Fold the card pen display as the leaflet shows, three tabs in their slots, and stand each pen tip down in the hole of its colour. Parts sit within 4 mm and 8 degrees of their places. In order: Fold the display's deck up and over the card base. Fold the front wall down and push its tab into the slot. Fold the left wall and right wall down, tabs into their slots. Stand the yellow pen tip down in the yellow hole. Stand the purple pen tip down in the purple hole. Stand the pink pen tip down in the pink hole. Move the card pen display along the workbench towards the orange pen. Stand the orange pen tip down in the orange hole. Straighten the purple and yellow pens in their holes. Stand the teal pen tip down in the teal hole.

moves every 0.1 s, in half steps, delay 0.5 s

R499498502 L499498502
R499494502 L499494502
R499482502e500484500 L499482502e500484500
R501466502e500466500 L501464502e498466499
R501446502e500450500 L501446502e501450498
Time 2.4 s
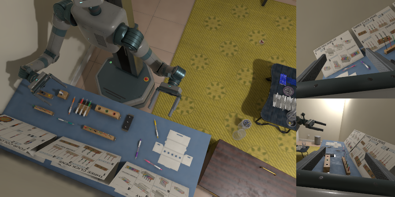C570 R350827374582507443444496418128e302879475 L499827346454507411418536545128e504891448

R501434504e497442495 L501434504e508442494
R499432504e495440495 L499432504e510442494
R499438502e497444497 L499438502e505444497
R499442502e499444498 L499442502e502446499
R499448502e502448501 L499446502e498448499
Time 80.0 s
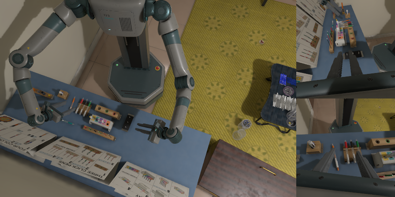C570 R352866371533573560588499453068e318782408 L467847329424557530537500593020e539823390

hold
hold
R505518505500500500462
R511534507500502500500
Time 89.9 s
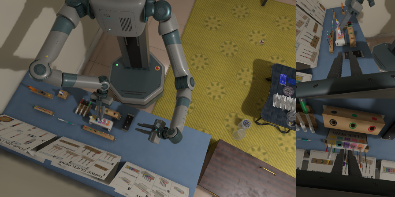C570 R404866347477579443593500464013e346770389 L467847329424557530537500593020e539823390

hold
hold
hold
hold
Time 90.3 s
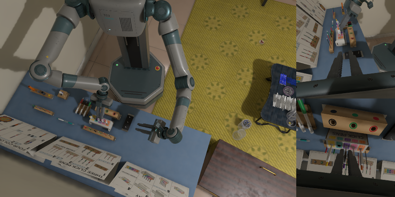C570 R404867347477579443593500464010e346771389 L467847329424557530537500593020e539823390

R499498502498500499500
R499496502496500501500
R501494504491500502500
R501494504486500505500
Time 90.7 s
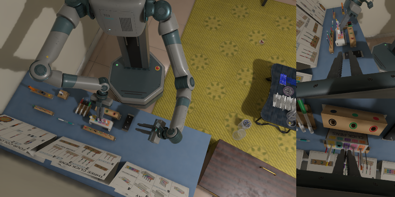C570 R404867347477579443593500464009e346770389 L467847329424557530537500593020e539823390

R500496506484500506500
R500500506486500506500
R500502506488500505500
hold
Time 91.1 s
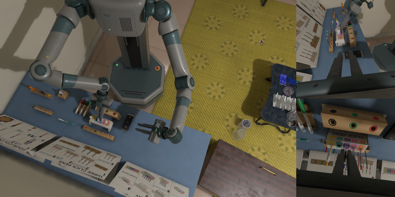C570 R404866347477578441593500464009e346771389 L467847329424557530537500593020e539823390

R499500502496500501500
hold
hold
hold
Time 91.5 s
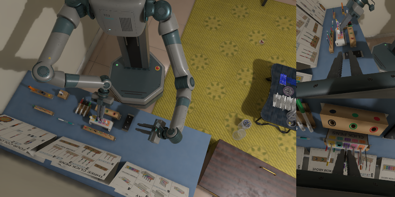C570 R404866347475572435593500464009e349774388 L467847329424557530537500593020e539823390

R499498502500500500510
R499498502500500500504
hold
hold
R501488511
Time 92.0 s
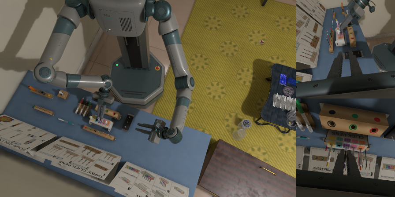C570 R405867347475571434593500464009e349774388 L467847329424557530537500593020e539823390

R508474525
R504462538502500499500
R490458543507500498500
R466464540514500494500
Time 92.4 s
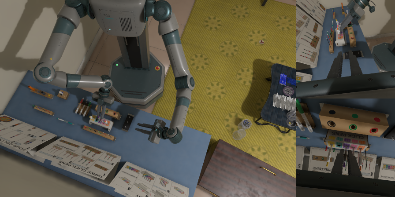C570 R405867347475571434593500464013e349774388 L467847329424557530537500593020e539823390

R443476532519500491500
R435490519519500491500
R442508507517500492500
R460520493
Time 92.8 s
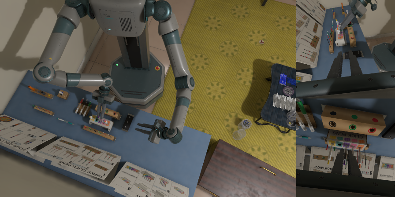C570 R405862352475572435593500464013e348771388 L467847329424557530537500593020e539823390

R475530485507500498500
R484532481
R489532480
R492526483
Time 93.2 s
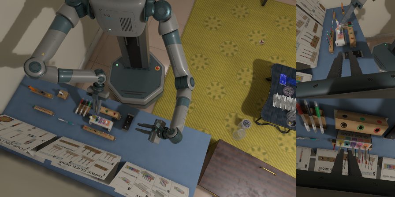C570 R397859356478578442593499464013e336766394 L467847329424557530537500593020e539823390

hold
hold
hold
hold
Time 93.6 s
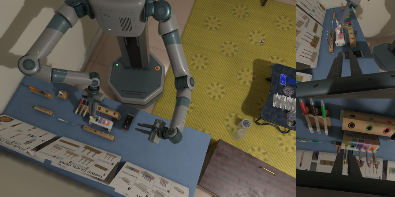C570 R393864353479581445593499464013e333768395 L467847329424557530537500593020e539823390

R499498502500500500487
hold
hold
hold
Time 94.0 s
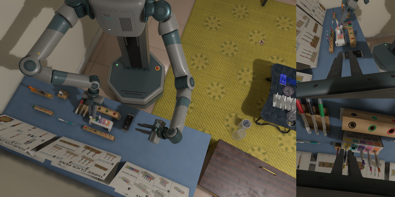C570 R392867351479581445593499464013e333769395 L467847329424557530537500593020e539823390

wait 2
R499498502496500501500
R501496504491500504500
R502494507486500506500
R502494507483500508500
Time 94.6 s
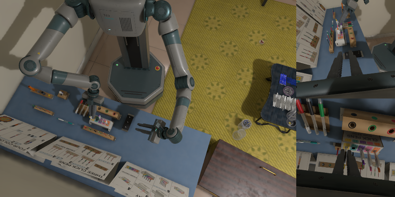C570 R392867351479581445593499464009e333769395 L467847329424557530537500593020e539823390

R502496507481500507500
R502500507483500508500
R502502507486500506500
hold
hold
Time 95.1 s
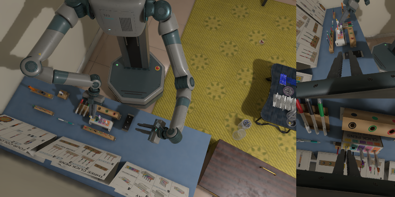C570 R392866352477577440593500464009e334771394 L467847329424557530537500593020e539823390

hold
hold
R498498501500500500510
R498498501500500500508
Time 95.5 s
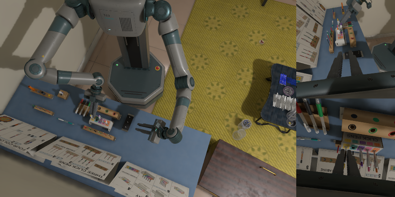C570 R393867352475571434593500464009e337775393 L467847329424557530537500593020e539823390

hold
hold
hold
hold
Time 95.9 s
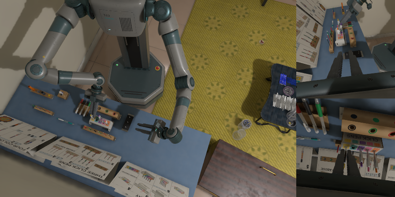C570 R393867352475570434593500464011e337775393 L467847329424557530537500593020e539823390

R504490509e507492496
R508476523
R515460537
R518450546
R523454544496500501500
R530470533489500503500
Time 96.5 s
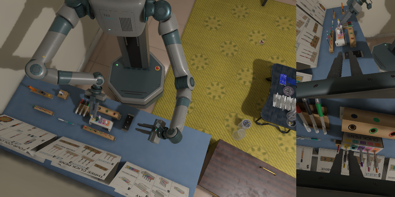C570 R392866352474570434593500464017e337774393 L467847329424557530537500593020e539823390

R541490517479500507500
R551508502470500511500
R557520489466500511500
R553526481466500511500e607562473
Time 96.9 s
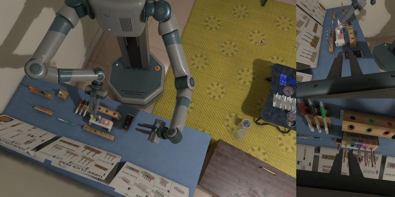C570 R396859359475570433593500464017e339771392 L467847329424557530537500593020e539824390

R538526475473500509500e593534478
R516524471e560508485
R496522468e521494493
R487520465e496492499
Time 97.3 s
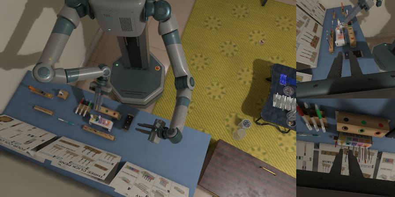C570 R403860360472559424594499465017e352779387 L467847329424557530537500593020e539824390

R484518467e491496502
R486516469e491496502
R488512476
hold
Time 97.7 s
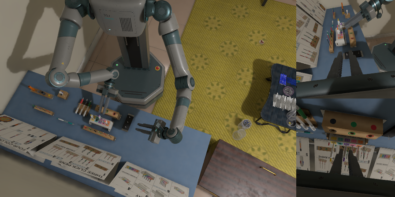C570 R407864355469548418593499465017e363783385 L467847329424557530537500593020e539824390

hold
hold
R499498502498500499500
hold
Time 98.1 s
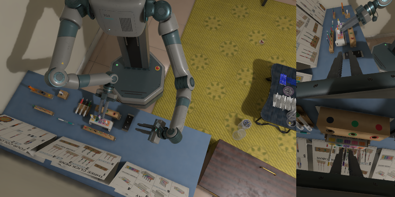C570 R405867349469548418594499465017e362782385 L467847329424557530537500593020e539824390

hold
R499498502500500500483
hold
hold
hold
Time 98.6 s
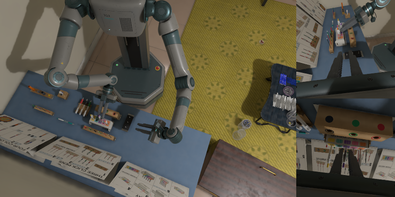C570 R405868348470548418594499465017e362782385 L467847329424557530537500593020e539824390

hold
hold
hold
R498496501505500497500
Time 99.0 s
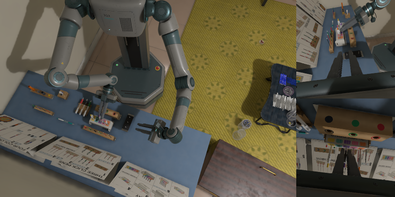C570 R405868348470548418594499465009e362782385 L467847329424557530537500593020e539824390

R498494499509500496500
R496492499516500494500
R497492497518500495500
R497494497521500493500
R497494497522500494500
R497494497523500492500
R499494498521500491500
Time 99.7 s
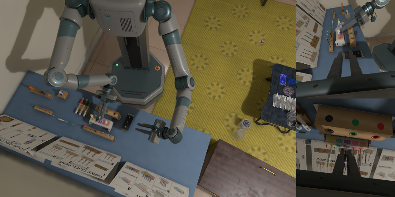C570 R405867348470551419594499465009e360780385 L467847329424557530537500593020e539824390

R499496498519500493500
R500500500516498494500
hold
hold
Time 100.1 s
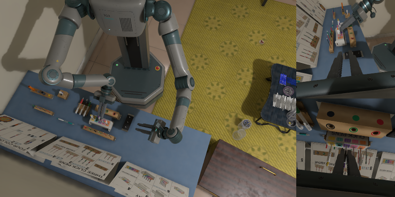C570 R404867347472561426593500464009e355774386 L467847329424557530537500593020e539824390

hold
hold
hold
hold
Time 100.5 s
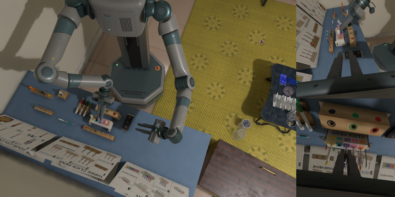C570 R404866347475570433594500465009e352770387 L467847329424557530537500593020e539824390

R499502504
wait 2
R497502503502500501510
R497502503502500501504
hold
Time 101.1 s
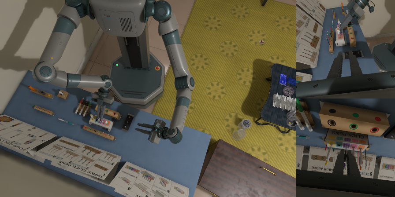C570 R404866347475570433594500465009e352770387 L467847329424557530537500593020e539824390

hold
R499498502
hold
R504490509
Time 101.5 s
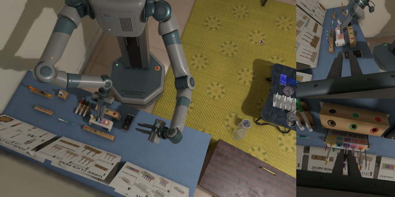C570 R404867347475571434594500465013e352770387 L467847329424557530537500593020e539824390

R508474525
R512456539
R515444550501502498500
R504430555505510495500
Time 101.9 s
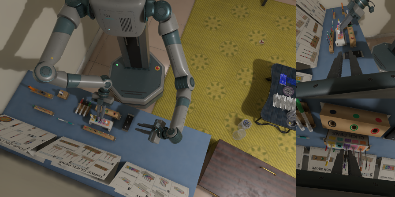C570 R404867347475571434594500465013e352770387 L467847329424557530537500593020e539824390

R479414561517524492500
R447414558526540487500
R420430551535554478500
R401456537539564471500
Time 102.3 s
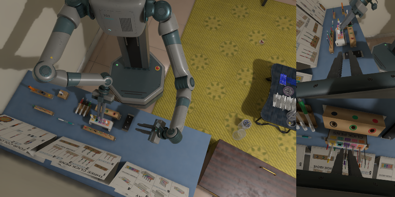C570 R406861352475571434594500465013e352767386 L467847329424557530537500593020e539824390

R391480526541570465500
R389498513540570461500e373496579
R389512505534570458500
R389522497529570454500
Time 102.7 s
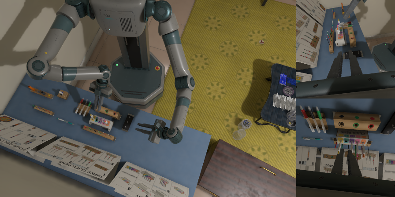C570 R400848361469580448586499448013e344758390 L467847329424557530537500593020e539824390

R388532492523570452500
R390540486518570451500
R391548481512568449500
R391556474508568448500
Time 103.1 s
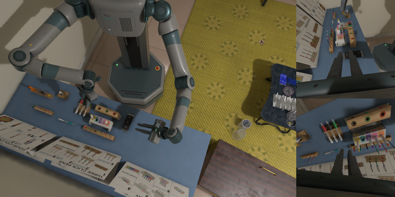C570 R382847363473594480559500419013e323756402 L467847329424557530537500593020e539823390

R390562470502568447500
R393572467498568448500
R395580465492564452500
R411580469490554460500
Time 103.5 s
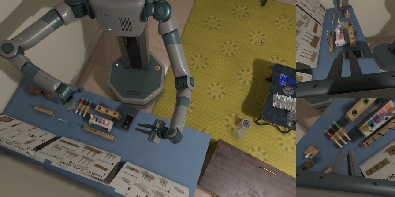C570 R364853361497600499522500402013e305763418 L467847329424557530537500593020e539823390

R434570478489542472500
R460550487492526483500
R483528495494514492500
Re501504498
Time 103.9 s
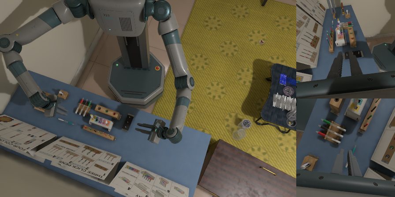C570 R346865355527596496483501402013e295774433 L467847329424557530537500593020e539823390

hold
hold
R501498502
hold
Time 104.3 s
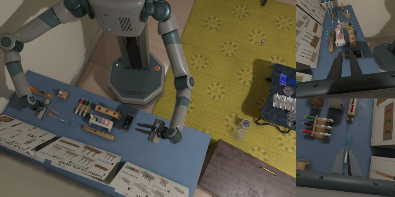C570 R337875352538592486464501407013e293781439 L467847329424557530537500593020e539823390

hold
hold
R504496501 L501498502
R506494500
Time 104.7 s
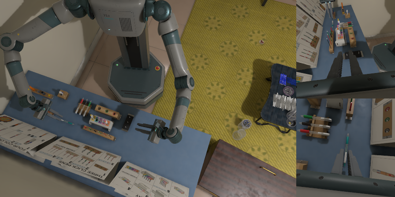C570 R337875352538591485464500407013e292781439 L467847329424557530537500593020e539824390

hold
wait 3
R504516499500498500517
R507534496
R510552494
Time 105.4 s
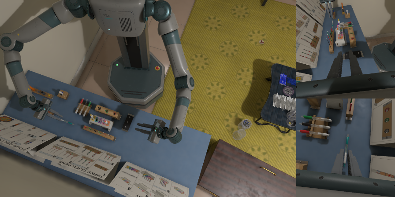C570 R337875352538591485464500407013e293780439 L467847329424557530537500593020e539824390

R508558494
R505552497
R504542501
hold
R501510502
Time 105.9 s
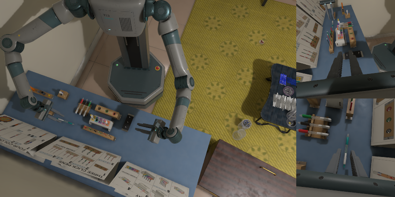C570 R338880351538591486464500407030e294783437 L467847329424557530537500593020e539824390

hold
hold
hold
R502500501500498500470
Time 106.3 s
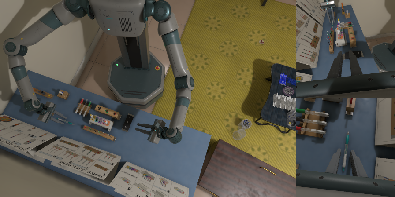C570 R338888351538591486464500407030e296787435 L467847329424557530537500593020e539824390

hold
hold
hold
R504486501499500502500
R508460502501496504500
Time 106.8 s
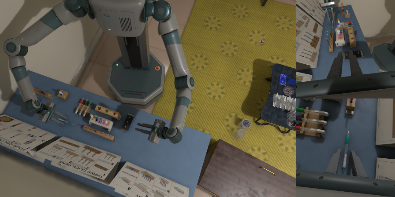C570 R338888351538591486464500407031e296787435 L467847329424557530537500593020e539824390

R520426510505486514500
R542396522509472527500
R564384532511456544500e522416444
R579388538509444556500e541408420
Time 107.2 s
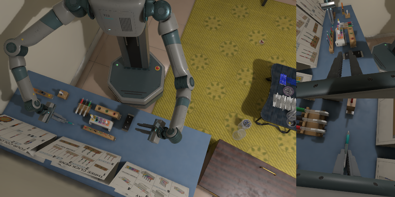C570 R338888351538591486465500406009e296787435 L467847329424557530537500593020e539824390

R587400538507438564500e556416408
R587414538502436567500e572424397
R586426534496434569500
R588434528488434567500
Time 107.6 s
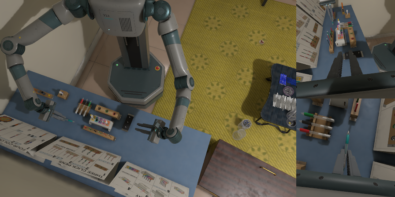C570 R344874353528596493478499402009e296778432 L467847329424557530537500593020e539824390

R589442522482434566500
R591448515476436564500
R593454509471436560500
R595460503464434556500
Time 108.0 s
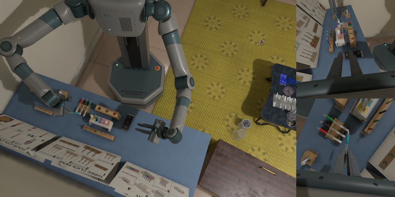C570 R358859359492600498514499401009e306764418 L467847329424557530537500593020e539823390

R593468494459434553500e648490414
R593476486453434549500
R591486471451436545500
R587500453448436538500
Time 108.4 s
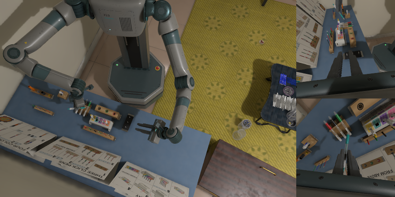C570 R373850362461589477551499414009e324757401 L467847329424557530537500593020e539823390

R572512443453444529500
R546522438462458519500
R522522450476474512500
R507514469488486505500
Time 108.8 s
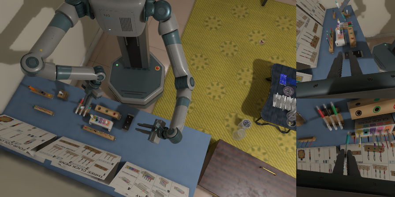C570 R388846360454565440579500439009e349757388 L467847329424557530537500593020e539823390

R501506488
hold
hold
hold
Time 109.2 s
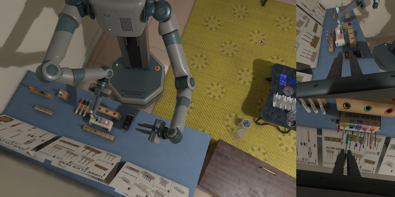C570 R398849350466542416593500462009e363763383 L467847329424557530537500593020e539823390

hold
hold
R495500503
hold
hold
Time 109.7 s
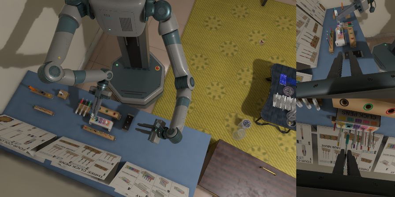C570 R398850348468541415594500465009e363764383 L467847329424557530537500593020e539823390

R497500503
hold
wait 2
R499508502500494500500
R499520502500490500500
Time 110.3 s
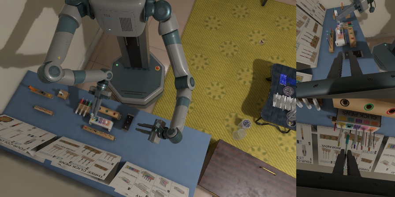C570 R398850348468541415594500465009e363764383 L467847329424557530537500593020e539823390

R499532504
R499542504498494499500
R499558502
R499572502e526552497
R499572502500500500500e532548496
R501562502e528540497
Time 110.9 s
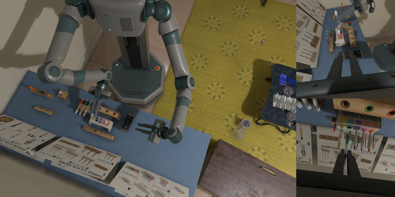C570 R398853348471541414595500468009e362766383 L467847329424557530537500593020e539823390

R501538502502502501500
hold
hold
hold
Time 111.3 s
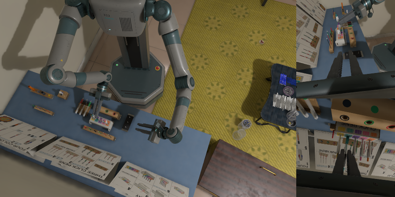C570 R398863348472540413595500469009e366774383 L467847329424557530537500593020e539824390

hold
hold
R498498501500500500510
R498498501500500500504
